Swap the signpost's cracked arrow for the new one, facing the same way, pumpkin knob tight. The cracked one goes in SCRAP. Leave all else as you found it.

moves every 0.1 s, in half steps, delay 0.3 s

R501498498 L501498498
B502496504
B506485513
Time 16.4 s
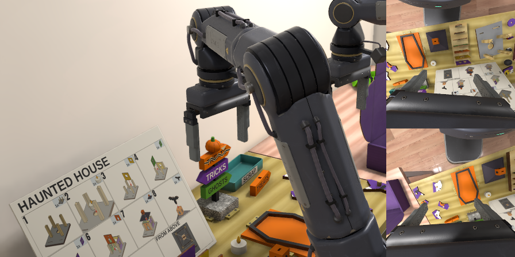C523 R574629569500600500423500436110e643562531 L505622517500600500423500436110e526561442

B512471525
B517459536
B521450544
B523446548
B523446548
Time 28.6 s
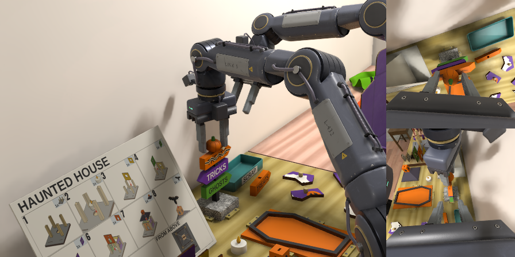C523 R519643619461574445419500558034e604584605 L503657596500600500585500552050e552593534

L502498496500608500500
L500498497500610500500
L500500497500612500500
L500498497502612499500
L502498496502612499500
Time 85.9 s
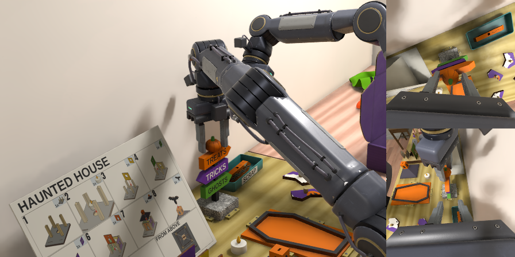C523 R519645624462575445418500557034e601588607 L503657596500600500588500547050e523598520

L500498497500386500500
L500498497500386500500
L500498497500384500500
L502498496500384500500
L502498496500386500500
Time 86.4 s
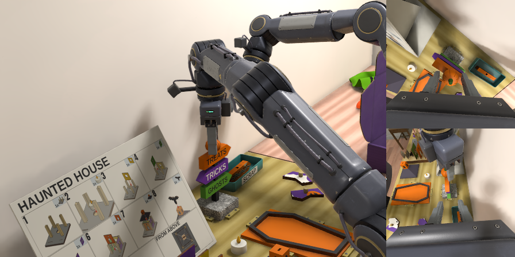C523 R519645624462575445418500557034e601588607 L503657596500600500498500600050e526596521

L500498497500386500500
L500498497498384501500e506502508
L502498499498388501500
L500500497500384500500
L500500497501384502500
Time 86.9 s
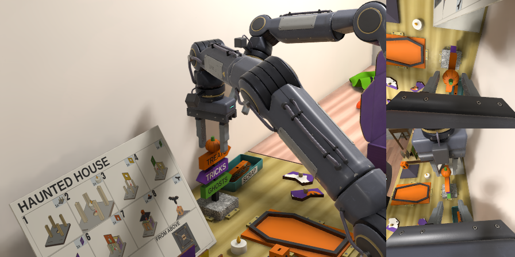C523 R519645624462575445418500557034e601588607 L503657596501600500417500556050e529594522

L502498496500386500500
L502498496500386500500
L500498497500386500500
L500498497500386500500
L500498497500384500500
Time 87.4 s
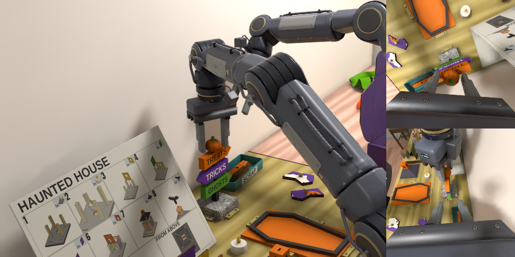C523 R519645624462575445418500557034e601588607 L503657596500600500414500449050e532592523

L500498497501386502500
L500498497501386502500
L502498496500386500500
L502500496500384500500
L500500497500386500500
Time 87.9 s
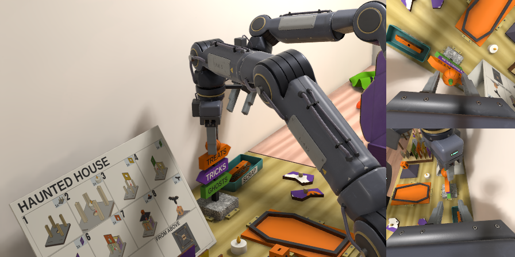C523 R519645624462575445418500557034e601588607 L503657596500600500490500400050e536591525

L500498497500386500500
L500498497500386500500
L503498497501384502500
L500500497501384502500
L500498497500388500500
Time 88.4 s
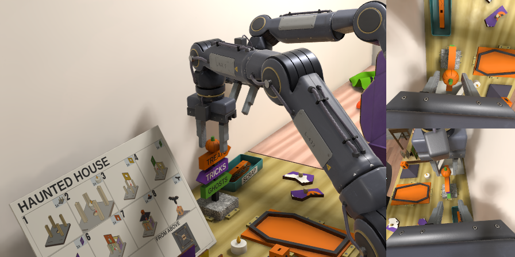C523 R519645624462575445418500557034e601588607 L503657596500600500586500449050e540591527

L500498497500418500500
L502498496500456500500
L502500496500478500500
L501500494500482500500e517508515
L500500497500484500500e532514523
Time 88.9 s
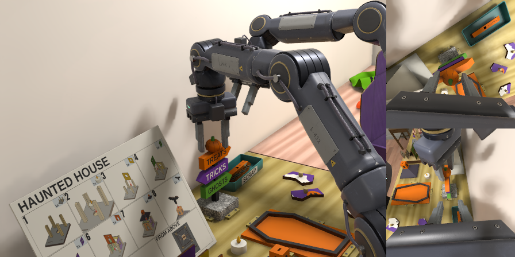C523 R519645624462575445418500557034e601588607 L503657596500600500595500532050e544591529

L500498497500484500500e535518528
L500498497500482500500e534522529
L500498497500482500500e537528529
L500500497500484500500e532534530
L499500496500484500500e531540532
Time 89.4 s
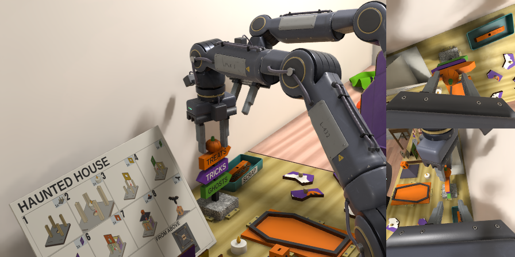C523 R519645624462575445418500557034e601588607 L502657596500600499586500550050e550593533

L499498496500482500500e529548533
L498500494500480500500e526564538
L500498497501482502500e524580542
L503496500e513562528
Le502530512
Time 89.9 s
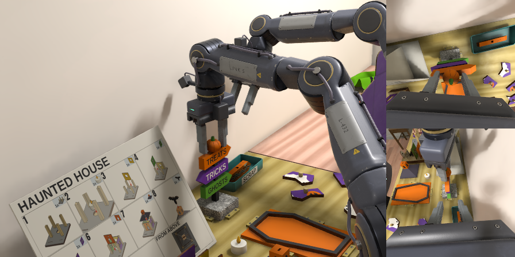C523 R519645624462575445418500557034e601588607 L502657595500600499578500562050e559601541

hold
hold
hold
hold
L500498497500500500475
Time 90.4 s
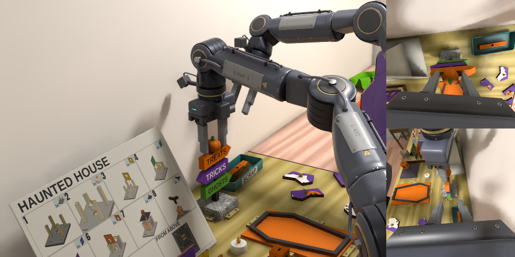C523 R519645624462575445418500557034e601588607 L503657596500600500573501568050e563613547

hold
hold
hold
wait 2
L502498496502516499500
L502498496502556499500
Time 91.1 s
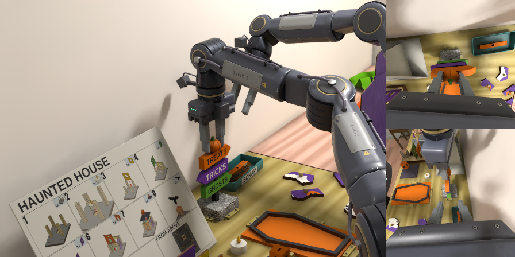C523 R519645624462575445418500557034e601588607 L503657596500600499573501568036e563612547

L500498497500592500500
L500498497502608499500e496498498
L500498497502610499500
L502498499500612500500
L500498497500610500500e493496498
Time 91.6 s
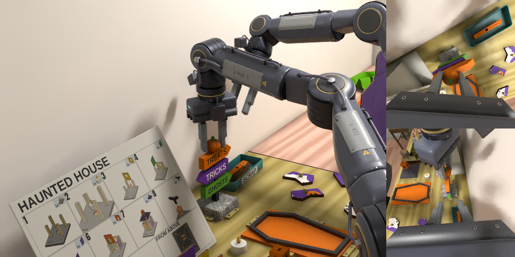C523 R519645624462574445418500557034e601588607 L503657596500600500593501538036e563611546

L502498496502610499500
L502498496502610499500
L502498496499610498500e490498498
L502500496499608498500
L502500496500608500500
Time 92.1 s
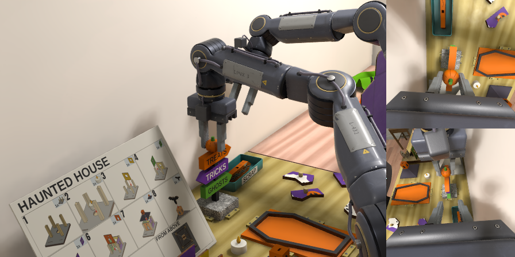C523 R519645624462574445418501557034e601588607 L503657596500600501575501434036e563610546

L502500496500610500500e489496499
L502500496500610500500
L502500496500612500500
L502500496500614500500e490496498
L502500496500610500500
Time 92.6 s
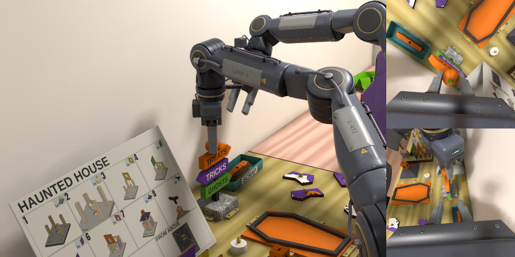C523 R519645624462575445418500557034e601588607 L502657596500600501486500401036e563608545

L502500496500612500500
L502500496500610500500e492496499
L502500496498610501500
L502500496498610501500
L502500496500610500500e492496496
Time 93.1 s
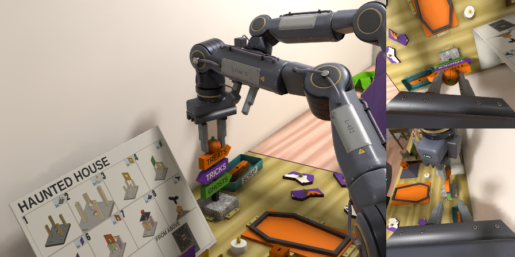C523 R519645624462574445418500557034e601588607 L503657596500600501413500451036e562605544

L500500497500612500500
L500500497500612500500
L502500496500608500500e493496498
L502500496500610500500
L502500496500610500500
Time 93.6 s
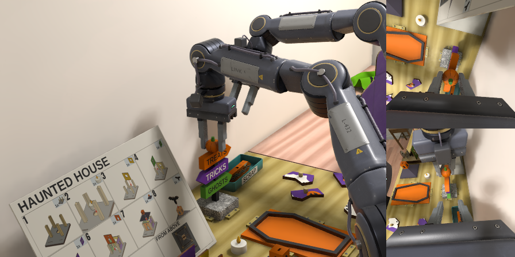C523 R519645624462574445418501557034e601588607 L503657596500600500417500555036e560603543

L502500496500612500500e491494495
L502500496502612499500
L500500497502610499500e491496495
L500500497500594500500
L500500497500552500500
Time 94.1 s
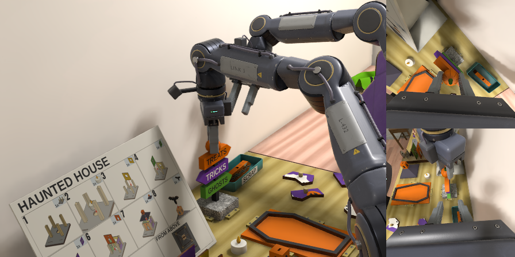C523 R519645624462575445418501557034e601588607 L503657596500600500502500600036e559601541

L500500497500518500500
hold
hold
L500500497500512500500
L500500497500524500500
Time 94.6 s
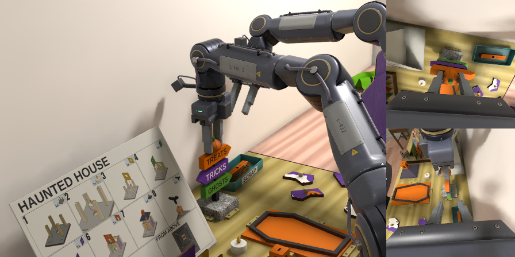C523 R519645624462575445418500557034e601588607 L503657596500600499552501585036e558599540

L502502496502530499500e474476480
L502500496502528499500e454460462
L500500497502520499500e459472469
hold
hold
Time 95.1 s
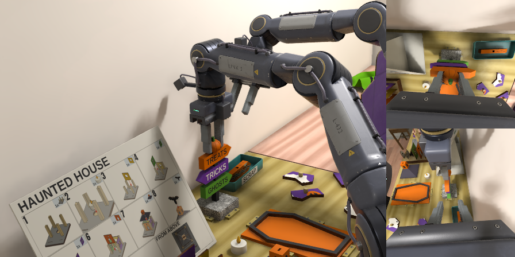C523 R519645624462574445418500557034e601588607 L503657596500600499565501576035e556597538

hold
L502500499500512500500e475494484
L502500499500522500500e449488469
L502500499502528499500e439490462
L502500499502526499500e442498467
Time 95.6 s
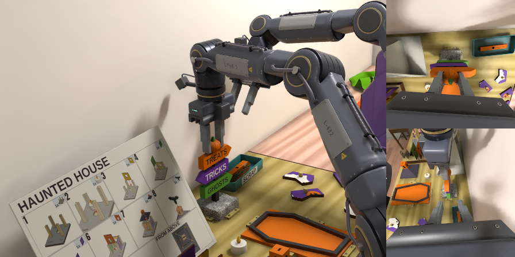C523 R519645624462575445418500557034e601588607 L503657595500600500569500572035e552593534

L502498499502518499500
hold
hold
L502498499502504499525
hold
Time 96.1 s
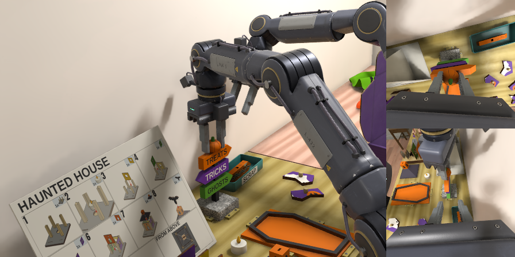C523 R519645624462575445418500557034e601588607 L503657595499600499581501559035e540591527

hold
hold
hold
hold
L502496496
L502482496
